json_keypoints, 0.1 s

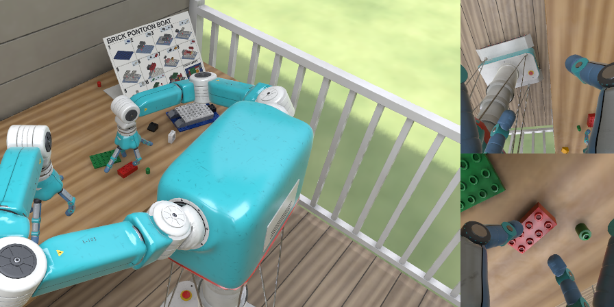R 458 -92 60, 0 -1 -100, -98 19 0, 39, tips 0 -27 123, 94 0 110, 0 25 122, -95 0 110. L 331 331 301, 0 0 -100, 87 49 0, 73, tips 0 43 123, 94 0 111, 0 -43 123, -93 0 111. Base. Camera -287 727 1134, 30 -66 -68, -86 -50 10
{"right": {"points": [458.3, -91.0, 179.6, 487.1, -97.9, 59.7, 429.5, -86.5, 59.6], "thumb": [0.0, -27.4, 122.9], "index": [94.1, 0.0, 110.5], "middle": [0.0, 24.8, 122.4], "ring": [-94.6, 0.0, 110.1]}, "left": {"points": [330.3, 331.1, 420.7, 371.4, 353.6, 300.9, 290.3, 308.1, 300.5], "thumb": [0.0, 43.4, 123.2], "index": [93.8, 0.0, 110.7], "middle": [0.0, -43.0, 123.3], "ring": [-93.1, 0.0, 111.3]}, "base": [0.0, 0.0, 0.000]}

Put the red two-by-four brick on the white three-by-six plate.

{"right": {"points": [458.3, -91.8, 175.2, 490.6, -98.9, 55.3, 426.4, -86.4, 55.1], "thumb": [0.0, -29.2, 123.7], "index": [96.5, 0.0, 108.3], "middle": [0.0, 29.3, 123.5], "ring": [-96.6, 0.0, 108.2]}, "left": {"points": [330.1, 330.8, 420.9, 371.2, 353.3, 301.0, 290.3, 307.9, 300.7], "thumb": [0.0, 42.8, 122.8], "index": [96.8, 0.0, 107.8], "middle": [0.0, -42.6, 122.6], "ring": [-96.4, 0.0, 108.1]}, "base": [-0.1, 0.0, 0.000]}
